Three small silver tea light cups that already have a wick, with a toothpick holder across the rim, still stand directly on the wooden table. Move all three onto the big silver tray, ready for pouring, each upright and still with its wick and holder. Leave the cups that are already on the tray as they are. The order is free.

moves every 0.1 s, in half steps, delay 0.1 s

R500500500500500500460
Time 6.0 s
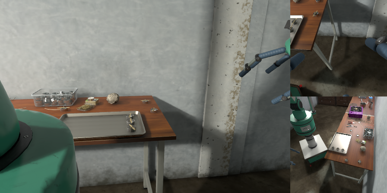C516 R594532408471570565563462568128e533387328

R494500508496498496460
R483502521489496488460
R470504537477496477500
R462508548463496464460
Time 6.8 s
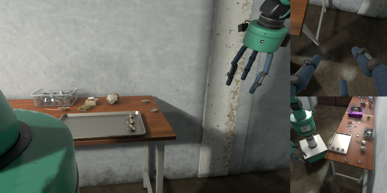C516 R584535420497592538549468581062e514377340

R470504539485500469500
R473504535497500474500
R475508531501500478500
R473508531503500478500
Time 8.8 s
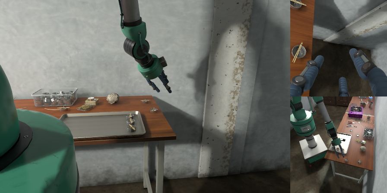C516 R524559498546568557533428561061e475396392

R426540599506514506500
R428542597506514506500
R430542597506512504500
R432542591506510504500
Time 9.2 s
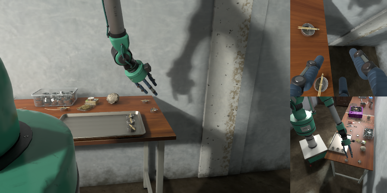C516 R509568519549569554542427554061e464409406

R441536582506506504500
R453528564
R468518547502500502500
R479512527502500500500
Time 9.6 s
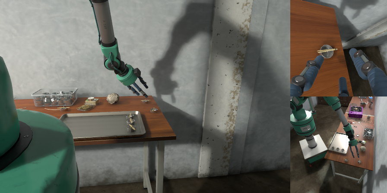C516 R497576535550569553546427551061e454424418

R493502514502500500500
hold
hold
hold
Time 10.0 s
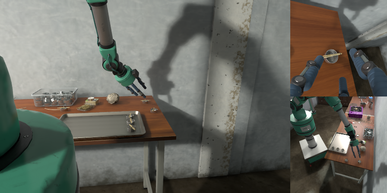C516 R496576537550568554546427550061e454425418

hold
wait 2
R502498498
hold
R500498500
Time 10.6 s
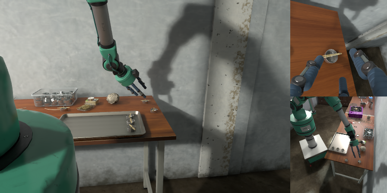C516 R496576537550568554546427550061e454425418

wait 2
R504508506
R507518516
R515534527
R521542535
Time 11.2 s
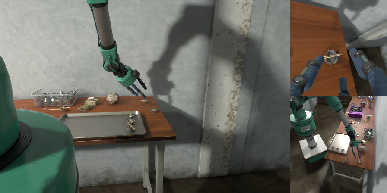C516 R497578538550568554546427550061e454427419

R523542533
R519534527
R513522519502500500500
R509514512
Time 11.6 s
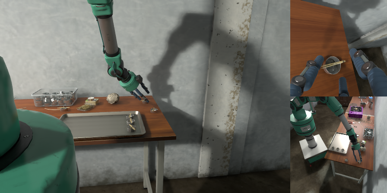C516 R501586545550568553546427550061e457437423

R506508506
hold
hold
R500500498500500500484
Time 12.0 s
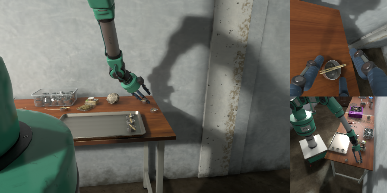C516 R502588547550568554546427550061e458440424

hold
hold
hold
hold
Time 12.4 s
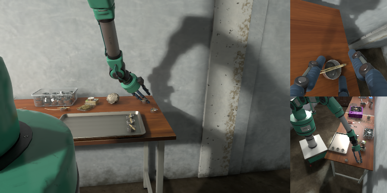C516 R502588546550568554546427550046e458440424

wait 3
R498484500
R498468498
R494448492500498500500
R487442477500494500500
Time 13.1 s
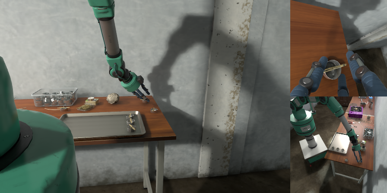C516 R502585546550568554546427550045e458438424

R472448455500490500500
R461464434500488500500
R451484418498486500500
R446496410498484500500
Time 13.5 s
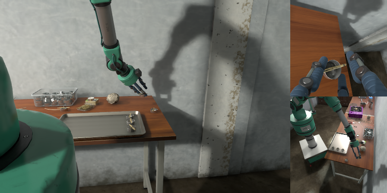C516 R497575538546568557543426552045e456424417

R444500406498480500500
R444502404500478500500
R442500402500478500500
R438500399498478502500
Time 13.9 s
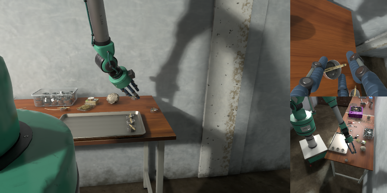C516 R486574519539568563535426558045e453414408

R438502399498476502500
R438502399498476500500
R438504399500478500500
R442506406500480500500
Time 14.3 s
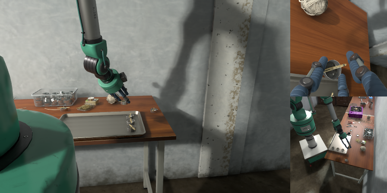C516 R473574498528568568525427563045e450406398

R453518418500484500500
R464530440498488500500
R477536465
R491530486
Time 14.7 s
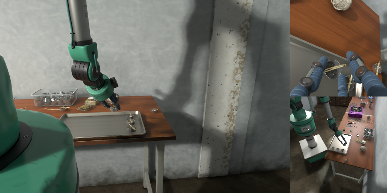C516 R463578481520568571517426565045e447405394

R498518496
Re505500532
Re505494532
Re505494526
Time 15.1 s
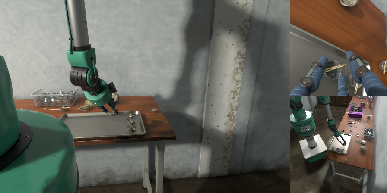C516 R461582479519568571517427566045e447407396

Re503498522
R500500500
hold
Re503496516
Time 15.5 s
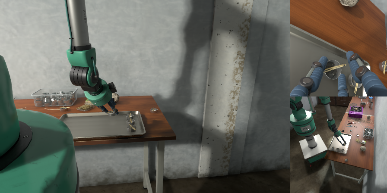C516 R461582480519568571517427566045e447407397

hold
Re504496512
hold
hold
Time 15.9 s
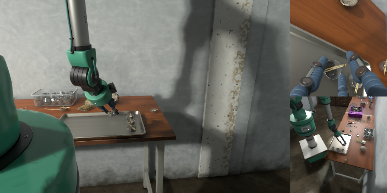C516 R461582479519568570517427566045e447407398

hold
R500508500
R500518500502498502500
R500524500
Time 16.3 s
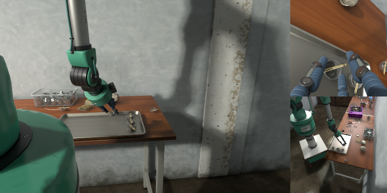C516 R461582480519568571517427566045e447407399

R502520500
R500514500
R500508500500500500516
hold
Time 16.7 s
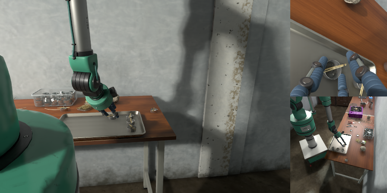C516 R462587480518568571517427566045e448411401

hold
hold
hold
hold
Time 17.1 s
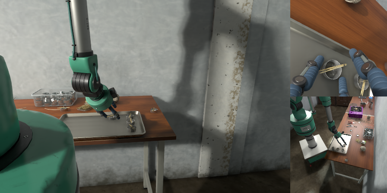C516 R462587480518568571517427566061e448412401

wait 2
R500488498
R500474496
R506452496
R520440499500502500500
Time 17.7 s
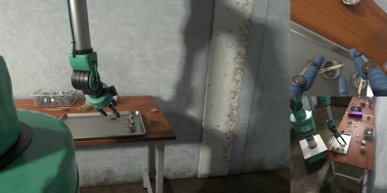C516 R462584479518568571517427566061e448410400

R550444510498504500500
R577460521498504500500
R595480530498504500500
R599492532498504500500
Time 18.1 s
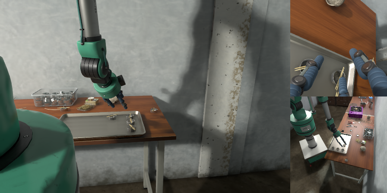C516 R473574482519568570519427566061e454401394

R599498536498504500500
R599500536498504500500
R597506534
R591512536498502500500
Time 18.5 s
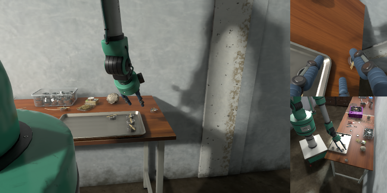C516 R493574489521570569520428566061e467402394

R579514533
R561512529500502500500
R541512522
R527508513500502498500
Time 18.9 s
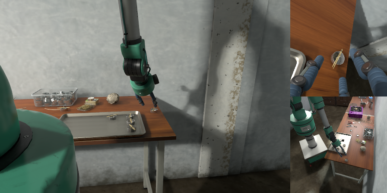C516 R509577496521570568521429567061e477407396

R512504506500502498500
Re504496508
hold
hold
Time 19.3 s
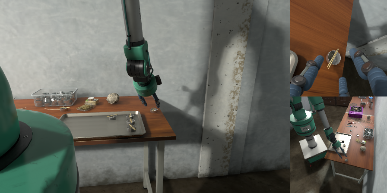C516 R511578497522570568521429567061e479409397

R502506508
R505516518
R509530528
R511536536
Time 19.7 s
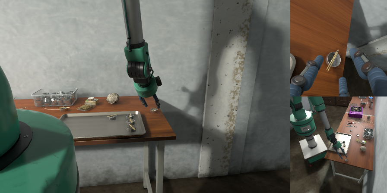C516 R512580500522570568521429567061e479411399

R511536534
R509528528
R505516518
R504512512500500502500
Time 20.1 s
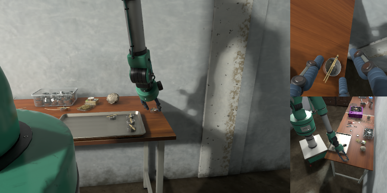C516 R514587506522570568521429567061e481419404

hold
R502500502500500500500
hold
R498500500500500500483
hold
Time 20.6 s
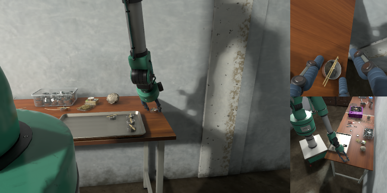C516 R514588508522570568522429567061e481420405

hold
hold
hold
hold
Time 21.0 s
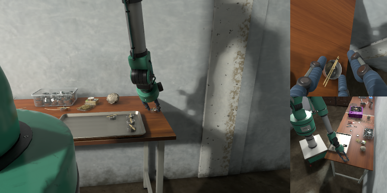C516 R514588508522570568522429567046e481420405

hold
hold
R500486500
R498470498
R490448496500498500500
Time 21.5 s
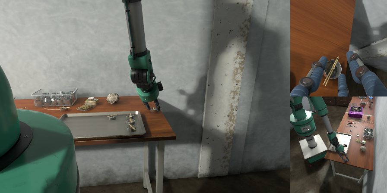C516 R514585507522570568522429567045e481418404

R476440491500496500500
R453448482500494500500
R429466471500490500500
R407484462500486500500
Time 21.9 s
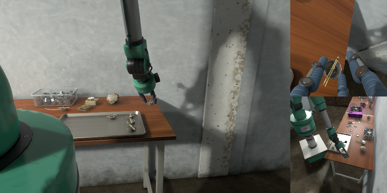C516 R507576505519570569520429567045e477411400

R398494456500484500500
R390502453498482500500
R390500455500480500500
R390502453500480500500
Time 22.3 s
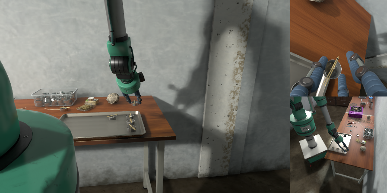C516 R486574496512570570511429569045e468405396

R390502453500480500500
R390500455500480502500
R388500455500478502500
R392502455500478502500
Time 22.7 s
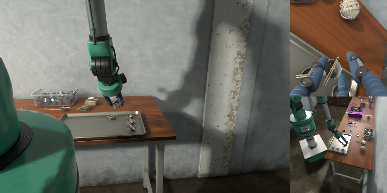C516 R463575486503570571502429570045e458402394

R396506456498480500500
R413518464500484500500
R433528475500486502500
R463536484
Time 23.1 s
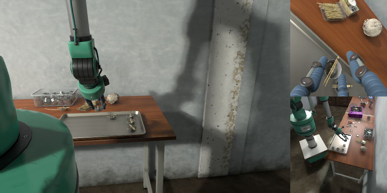C516 R443577478494570571492429570045e448401393

R484530493
R496520496
hold
hold
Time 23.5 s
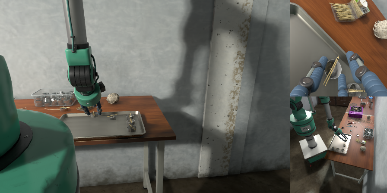C516 R440582476492570571491429570045e446406396

hold
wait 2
R500506502
R500514502
R498520500
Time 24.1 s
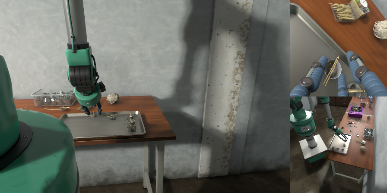C516 R440583477492570571491429570045e446406396

R498518500
R500514500
R500508500500500500516
hold
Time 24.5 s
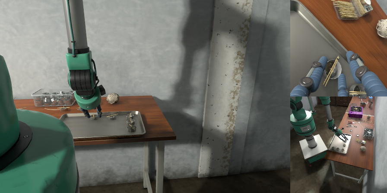C516 R440586477492570571491429570045e446409398

hold
hold
hold
R500500500
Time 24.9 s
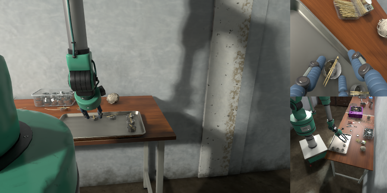C516 R440587477492570571491429570062e446409398

hold
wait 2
R500486498
R498468496
R488444502500494500500
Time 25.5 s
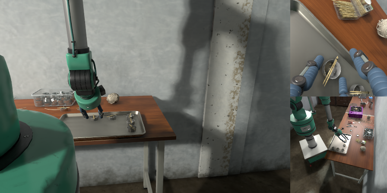C516 R440584476492570571491429570061e446407397

R471436513500486500500
R455446528500474500500
R442470538500464500500
R440488544500460500500
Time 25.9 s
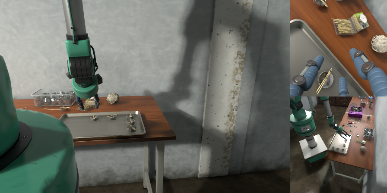C516 R433574480483570569482429568061e446400392

R442496542500458502500
R444500538500458502500
R448502538500458502500
R446502538500458502500
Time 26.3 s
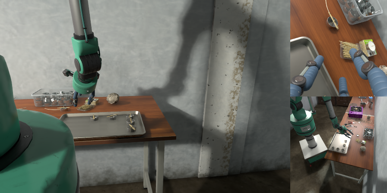C516 R421573488464570561464429560061e447401396

R446504538500458502500
R444508540498458500500
R442510540500458500500
R444512538500464502500
